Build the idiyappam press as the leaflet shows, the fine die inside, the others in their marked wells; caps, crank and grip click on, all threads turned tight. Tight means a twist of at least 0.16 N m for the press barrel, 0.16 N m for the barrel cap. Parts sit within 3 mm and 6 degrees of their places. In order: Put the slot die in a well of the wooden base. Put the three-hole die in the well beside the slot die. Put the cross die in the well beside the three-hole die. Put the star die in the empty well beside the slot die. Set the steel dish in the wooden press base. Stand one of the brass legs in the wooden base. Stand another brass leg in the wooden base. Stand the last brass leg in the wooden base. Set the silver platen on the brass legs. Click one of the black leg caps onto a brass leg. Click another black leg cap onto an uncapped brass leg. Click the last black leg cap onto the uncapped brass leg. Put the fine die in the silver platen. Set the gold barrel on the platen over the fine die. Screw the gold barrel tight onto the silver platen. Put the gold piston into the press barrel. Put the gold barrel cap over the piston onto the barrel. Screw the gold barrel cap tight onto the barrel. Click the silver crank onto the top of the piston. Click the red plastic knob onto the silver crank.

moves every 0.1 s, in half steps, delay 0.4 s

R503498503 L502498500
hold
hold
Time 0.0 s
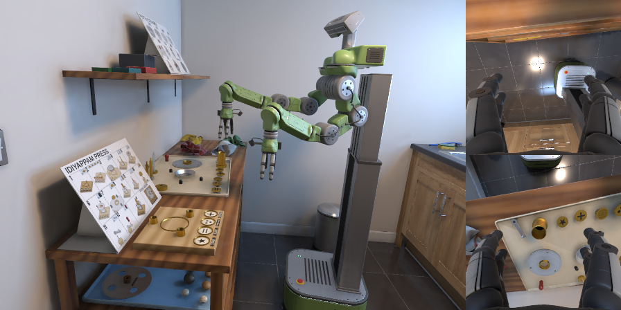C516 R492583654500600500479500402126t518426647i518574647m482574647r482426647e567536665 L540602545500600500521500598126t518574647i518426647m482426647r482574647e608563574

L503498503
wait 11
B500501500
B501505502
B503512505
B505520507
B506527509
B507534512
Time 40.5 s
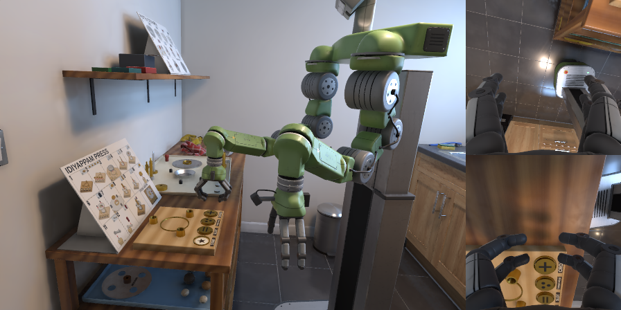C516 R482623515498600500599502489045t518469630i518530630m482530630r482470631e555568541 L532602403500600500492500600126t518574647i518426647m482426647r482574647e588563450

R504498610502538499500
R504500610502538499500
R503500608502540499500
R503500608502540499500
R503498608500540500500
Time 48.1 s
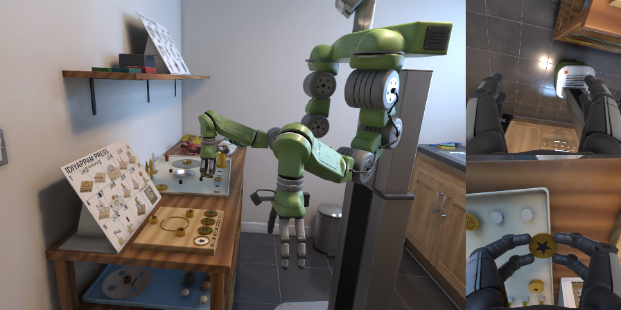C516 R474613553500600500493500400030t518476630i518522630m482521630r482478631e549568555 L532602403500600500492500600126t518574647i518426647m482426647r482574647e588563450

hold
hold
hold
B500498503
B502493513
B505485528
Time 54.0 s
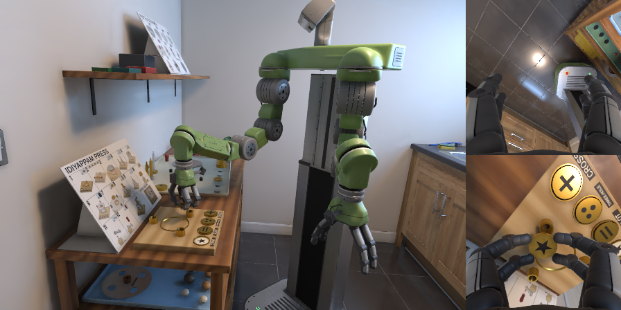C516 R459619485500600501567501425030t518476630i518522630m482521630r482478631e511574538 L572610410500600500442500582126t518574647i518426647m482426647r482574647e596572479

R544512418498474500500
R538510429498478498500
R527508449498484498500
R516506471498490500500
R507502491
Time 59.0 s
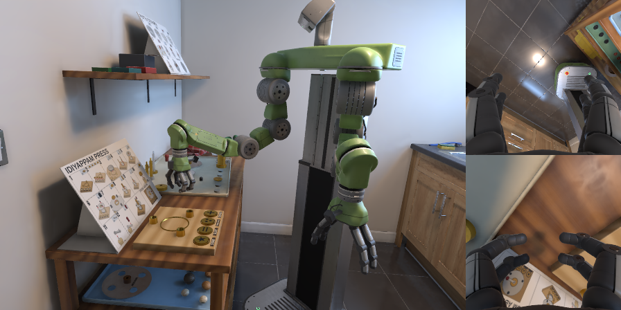C516 R446621533500600499567499426045t518469631i518531630m482531630r482469631e515578559 L572610411500600500442500582126t518574647i518426647m482426647r482574647e596572479

R487500611502512502500
R489500611502512502500
R491498613502512500500
R491498613502512500500
R493498612502512500500
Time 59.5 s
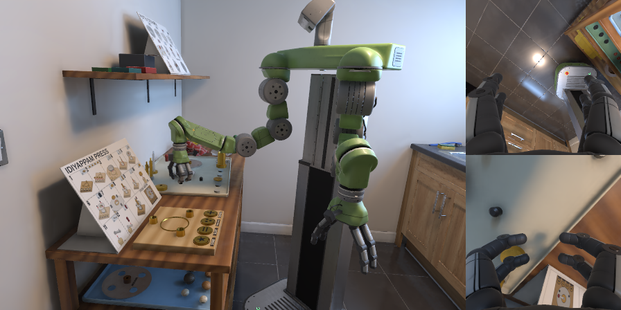C516 R441621562501600499560499420045t518469631i518531630m482531630r482469631e515578568 L572610411500600500442500582126t518574647i518426647m482426647r482574647e596572479

R495498612502512500500
R498496609502512500500
R500496603502512502500
R502498583502508502500
R503500558500506500500
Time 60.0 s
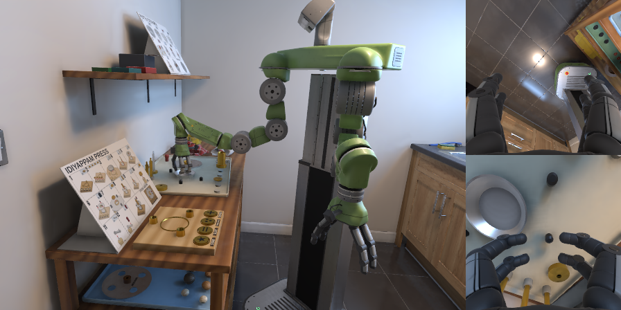C516 R438621592501600499551499414045t518469631i518531630m482531630r482469631e512577576 L572610411500600500442500582126t518574647i518426647m482426647r482574647e596572479

R503498530
Re504482499
R502498498502500502500e505484495 Le500502500
hold
hold
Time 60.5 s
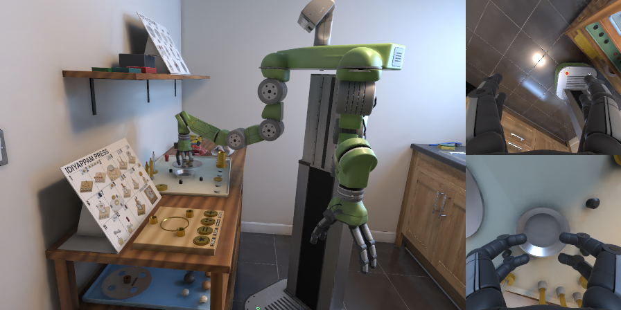C516 R438621613501600499543499410045t518469631i518531630m482531630r482469631e508575585 L572610411500600500442500582126t518574647i518426647m482426647r482574647e596572479

hold
Rt500495506i500505506m500505506r500495506
Rt500484513i500519514m500519514r500481514
Rt500470516i500533516m500533516r500467516
Rt500466510i500536510m500536510r500464510
Rt500473503i500526503m500526503r500474503
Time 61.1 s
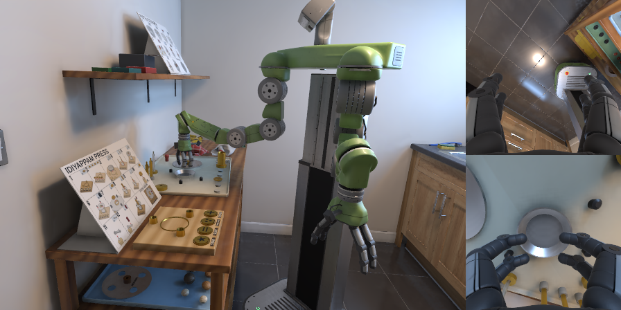C516 R438621613500600500543500410045t518469631i518531630m482531630r482469631e508573585 L572610411500600500442500582126t518574647i518426647m482426647r482574647e596572479

hold
hold
Rt501498500
R504502501t501505500i500496500m500497500r500503500
R506514499t500507500i500494500m500494500r500506500
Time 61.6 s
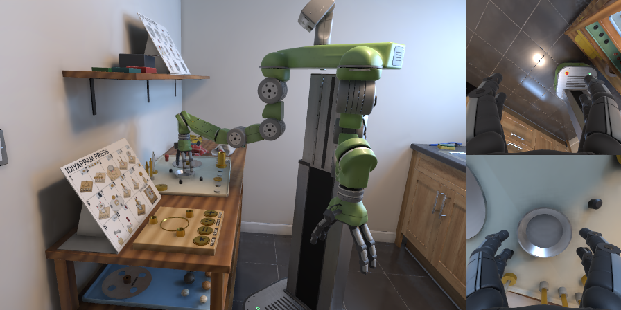C516 R438621613500600500543500410122t518432647i518570647m482570647r482430647e508573585 L571610411500600500442500582126t518574647i518426647m482426647r482574647e596572479

R508528499t500505500r500505500
R506534497t500503500i500495500m500495500r500504500
R504530499t500502500i500495500m500495500r500504500
R502516500i500495500m500495500r500504500
Rt500502500i500495500m500495500r500504500
Rt500503500i500495500m500495500r500504500
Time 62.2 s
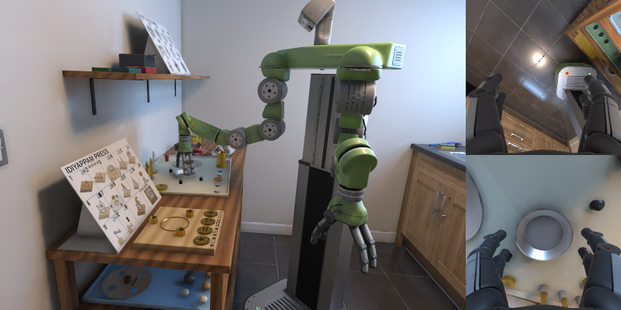C516 R439624613500600500543500410120t518433647i518569647m482569647r482431647e509574585 L572610411500600500442500582126t518574647i518426647m482426647r482574647e596572479

Rt500503500i500495500m500495500
Rt500503500i500495500m500495500r500503500
Rt500503500i500495500m500499500r500503500
Rt500503500i500495500m500501500r500503500
Rt500499500i500499500r500503500
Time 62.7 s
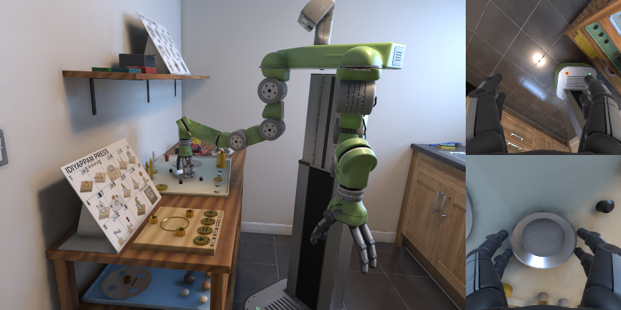C516 R439629613500600500543500410109t518436647i518561647m482562647r482437647e509576584 L571610411500600500442500582126t518574647i518426647m482426647r482574647e596572479

Rt500503501i500494501m500493501r500505501
Rt500509501i500486501m500485501r500512501
Rt500513502i500479501m500479501r500519502
Rt500513501
Rt500512501i500482501m500482501
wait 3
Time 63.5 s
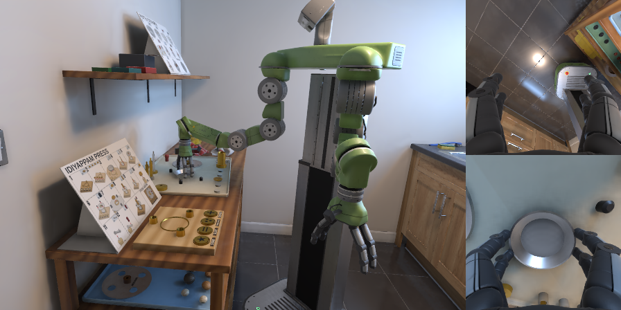C516 R439629613500600500543500410099t519440647i518555647m482557647r482441647e510576584 L571610411500600500442500582126t518574647i518426647m482426647r482574647e596572479

hold
R504496499
R504496497
hold
R502498500
hold
R502496500
R503480491
R503464479
R501454453
R503458425
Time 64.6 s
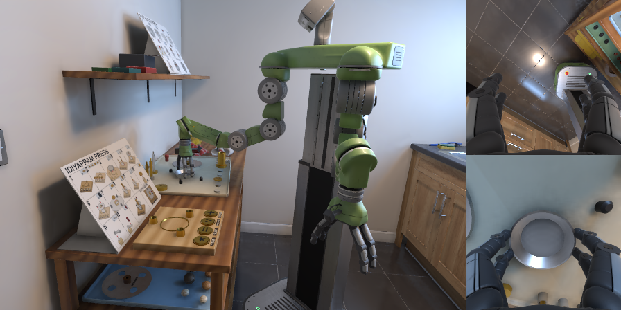C516 R439628613500600500543500410099t519440647i518555647m482556647r482441647e510576584 L571610411500600500442500582126t518574647i518426647m482426647r482574647e596572479

R504466404
R504476394
R505482390
R510488391
R510492391
